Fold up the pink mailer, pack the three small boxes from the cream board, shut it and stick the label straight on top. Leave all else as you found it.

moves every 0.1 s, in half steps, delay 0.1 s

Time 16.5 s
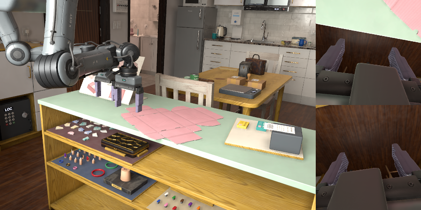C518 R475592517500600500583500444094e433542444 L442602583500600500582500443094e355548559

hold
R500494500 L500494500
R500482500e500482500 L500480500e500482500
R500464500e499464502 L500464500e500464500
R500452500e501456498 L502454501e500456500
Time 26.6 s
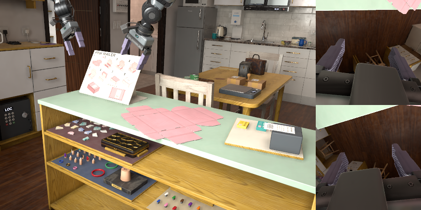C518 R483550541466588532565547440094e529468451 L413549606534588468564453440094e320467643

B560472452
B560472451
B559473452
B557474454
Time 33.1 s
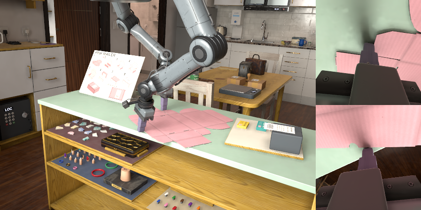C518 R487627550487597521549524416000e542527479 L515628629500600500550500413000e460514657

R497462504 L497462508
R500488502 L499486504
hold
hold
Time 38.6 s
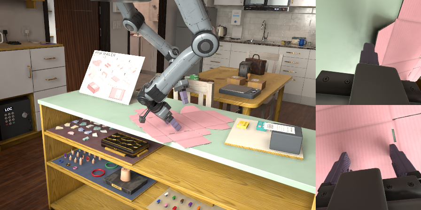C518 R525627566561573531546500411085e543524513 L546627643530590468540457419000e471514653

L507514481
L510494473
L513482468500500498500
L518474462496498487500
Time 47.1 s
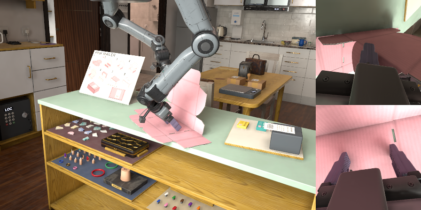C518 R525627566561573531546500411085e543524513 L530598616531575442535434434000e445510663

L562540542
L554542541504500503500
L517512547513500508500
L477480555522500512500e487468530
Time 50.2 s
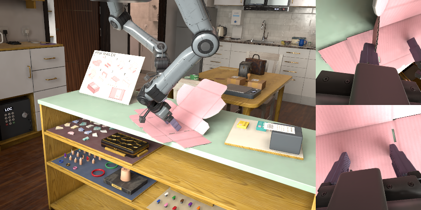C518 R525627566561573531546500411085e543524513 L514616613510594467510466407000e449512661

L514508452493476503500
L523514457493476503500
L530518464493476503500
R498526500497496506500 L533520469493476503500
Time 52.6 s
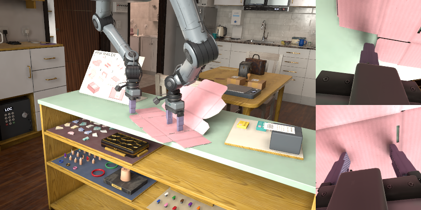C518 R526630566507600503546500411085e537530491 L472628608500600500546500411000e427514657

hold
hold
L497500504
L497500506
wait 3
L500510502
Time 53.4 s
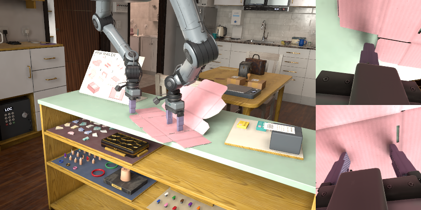C518 R526630566507600503546500411085e537530491 L472628608500600500546500411000e427514657

L502518498
L503512494
L503502492
L504502490
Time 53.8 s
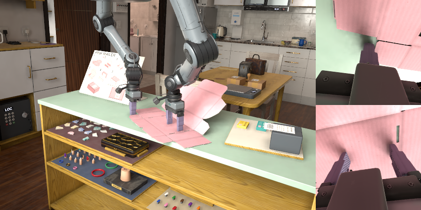C518 R526630566507600503546500411085e537530491 L473630607500600500546500411000e428516656

L503500492
L504490490
L504478488496500497500
L506470485483500491500
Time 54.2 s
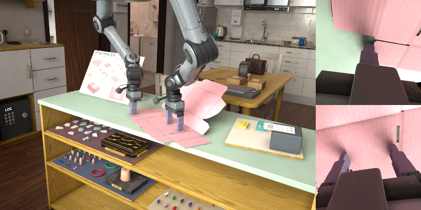C518 R526630566507600503546499411085e537530491 L473629607499600501546501411000e428516656

L507466481472500485500
L510462475466500483500
L515464468464500482500
L518468462462500482500
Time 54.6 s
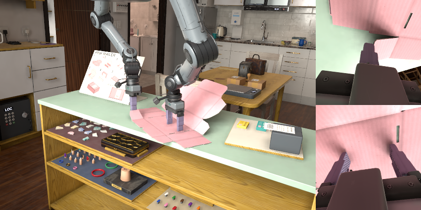C518 R526630566507600503546499411085e537530491 L475622604509598482546480413000e422508662

L516474464464500482500
L495494503478500488500
L475516545489500494500
L469548554e499496504
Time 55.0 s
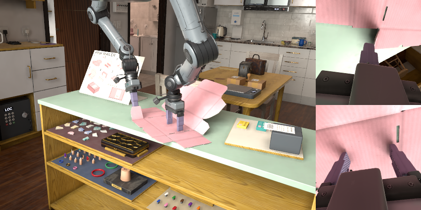C518 R526630566507600503546500411085e537530491 L475618603519591464542459419000e418503664

L480568535
L500550502
L507516481
L513494472
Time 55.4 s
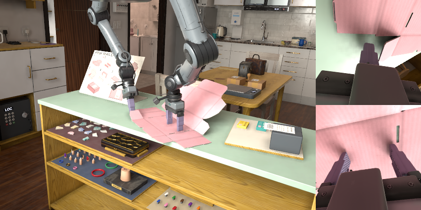C518 R526630566507600503546500411085e537530491 L473629607519591462542458420000e420508662

L515482470
L520468461498500500500
L526458449496500497500
L526460449
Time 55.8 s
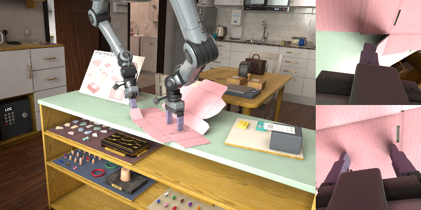C518 R526630566507600503546500411085e537530491 L477624599520590462542457420000e421508661

L522470451
L524488449
L526506447
L524522451e531536470
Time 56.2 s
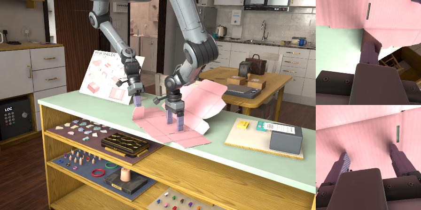C518 R526630566507600503546500411085e537530491 L483619587520590461542456420000e424514657

L518534462
L512536478
L506528489500502500530
L507506497503514496500
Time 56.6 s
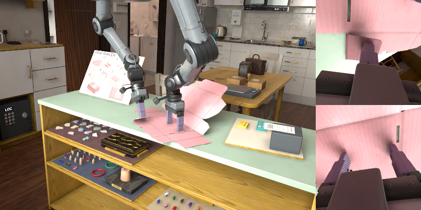C518 R526630566507600503546500411085e537530491 L487626580520590461541456420000e429520651

L512488502507528491500
L515480504510534489500
L515482504510534489500
L517486507509534491500
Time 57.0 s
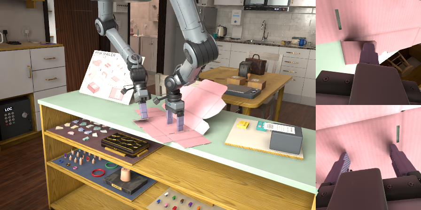C518 R526630566507600503546500411085e537530491 L491624579518591462521459411013e433519653

L519488507509534491500
L523490510510534489500
L520494511508534489500
L522498514507534491500e537496508
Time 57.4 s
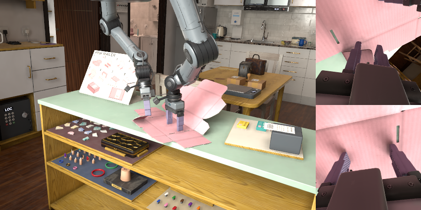C518 R526630566507600503546500411085e537530491 L496621581516592464494465407030e440518655

L522500514509534491500e540496506
L522498512510534489500e534496503
L520500511510532489540e530496503
L518504513509532491540
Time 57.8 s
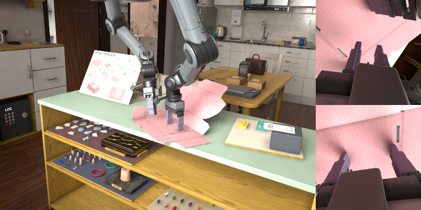C518 R526630566507600503546500411085e537530491 L501621583514593467468472410030e447517656

L516506513509534491540
L517506509509534491540
L517506511510534489540
L515506510508534489531
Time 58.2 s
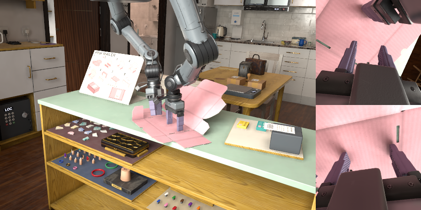C518 R526630566507600503546500411085e537530491 L505622585512595470444482419061e454517655

L515506510507532491500
L517508511509532491500
L517508511510534489500
L515506510510534489500
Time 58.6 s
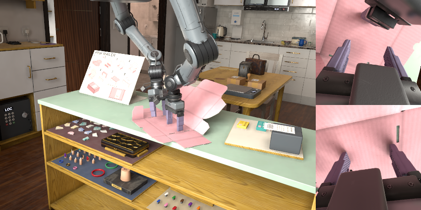C518 R526630566507600503546500411085e537530491 L509624587512595473424492436085e459516655

L515508510509530491500e531492497
L509518507505518495500
L503526505502506498500
L494524501
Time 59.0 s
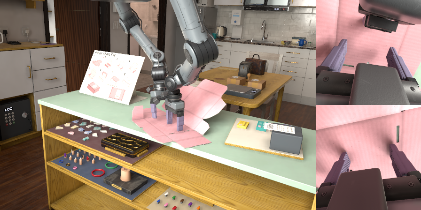C518 R526630566507600503546500411085e537530491 L513627588513596475413499451085e464516653

R498518502502500498460 L496514499500500500500
R498496502502500498460 L497512504
R503472496502498500460 L497516504
R519464471508492503460 L495518503
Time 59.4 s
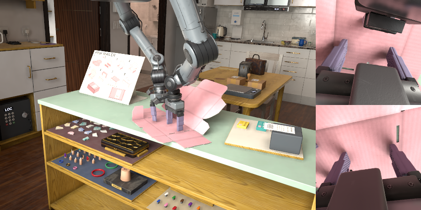C518 R526628566507600504547500411076e537530489 L512629588514596476413500451084e464517652

R540476441511486506460
R546488424511484510460
R547490431512484512460e543458422
R551492433513484510470e539454429
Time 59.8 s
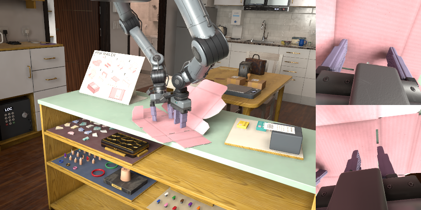C518 R534623554501599511555509417022e546523472 L512629588514596476413500451084e464517652

R559494436513482510500
R563498445513482510500
R571504459513484510500
R576512480510484512500
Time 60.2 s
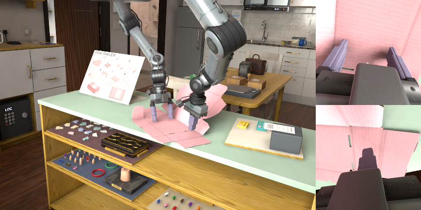C518 R547622541491598520564521426000e552514461 L512629588514596476413500451084e464517652

R577518502510482512500
R568522531513482510500
R554524545511484508500
R529514533507492505500
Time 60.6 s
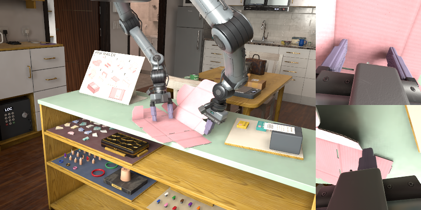C518 R563626543480594527571533438000e556515472 L512629588514596476413500451084e464517652

R511504510502498502500
hold
hold
R486490498
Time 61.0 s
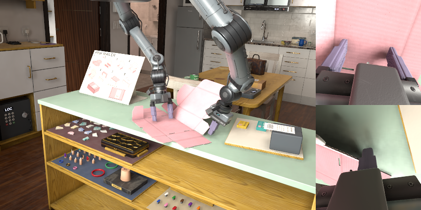C518 R565628546477593528572535440000e557515474 L512629588514596476413500451084e464517652

R471478493
R456464495e500486462
R443456503
R434458522
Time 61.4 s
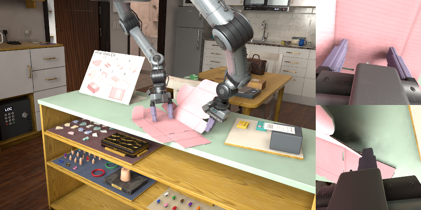C518 R559621545478594528572534439000e557512467 L512629588514596476413500451084e464516652

R436468536502502502500
R445484540501510504500
R453500539501518506500
R465510543501522506500
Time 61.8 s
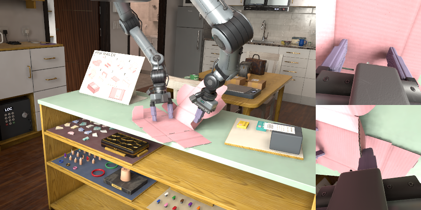C518 R546616552478593529568536436000e553515467 L512629588514596476413500451084e464517652

R477516545499524506500
R488520549499524506500
R495522548501524506500
R502524541501524506500
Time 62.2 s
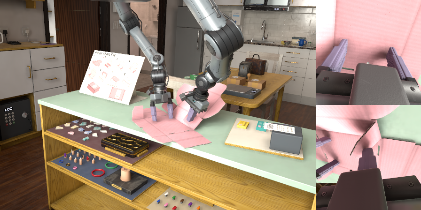C518 R542620563480592533553539425000e549521474 L512629588514596476413500451084e464517652

R501520531499522504500e490514525
R474508500496512499500e490508498
R442498467490504496500e485504469 L495514503
R430494442489500494500e481500454 L495496503
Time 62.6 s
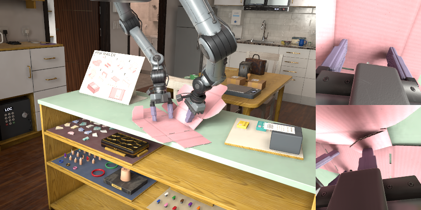C518 R538622566482593534543538418000e546523474 L512629588514596476413500451084e464517653

R437492437489500494500e483496451 L500478498498500502500
R452490430487500494500e488488449 L519476471492502497500
R466490420487500494500e492484448 L533486442485502492500
R475494413487500494500e494480446 L540494427481502491500
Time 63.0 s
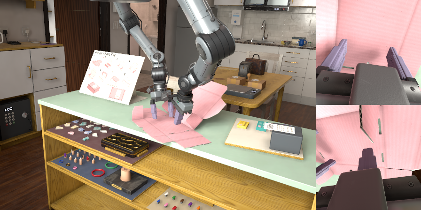C518 R526620552487596525544528415000e543521463 L514625584515595472412499452085e465517652

R477498413489500494500 L538496429483502491500
R479504418489500494500 L541496434483502489500
R483508414487500494500 L536500437483504489500
R483510412487500494500 L520512461
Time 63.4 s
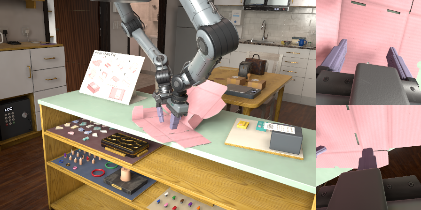C518 R521620532492598516545518413000e542516451 L523624568521589460412500453085e469521645

R486514421487500494500 L506524487
R491532452483500491500 L500524500
R496546485481500489500 L500518502
R499532504487500492500e495524534 L499514504
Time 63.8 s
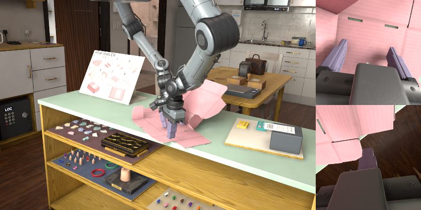C518 R519625518498600504546505411000e539517450 L525628565522588457411500454085e469523641

L499520504500500500500
hold
hold
R500500500
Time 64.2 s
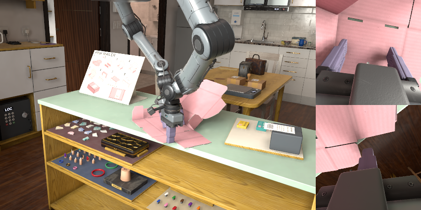C518 R519628519500600500546500411000e539518452 L525628565523587456411500454085e469522641

hold
R500502500
R500508502
R499516506
R496512510
